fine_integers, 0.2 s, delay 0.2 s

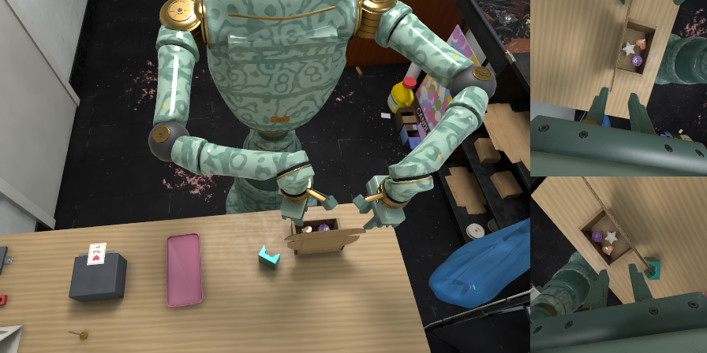R 481 10 204, 8 17 -98, 91 -42 0, 32. L 512 171 217, 0 -18 -98, -100 0 0, 32. Base. Camera 835 -124 1046, -49 6 -87, 11 99 0
48088,988,20410,-25580,-16317,-2375,3195,51203,17079,21654,21281,-21238,1879,3202,0,0,0

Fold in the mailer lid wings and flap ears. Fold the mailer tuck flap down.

51865,-584,20537,-21597,-21009,-1948,2795,52590,15087,20795,21270,-21239,2004,2802,2,0,0
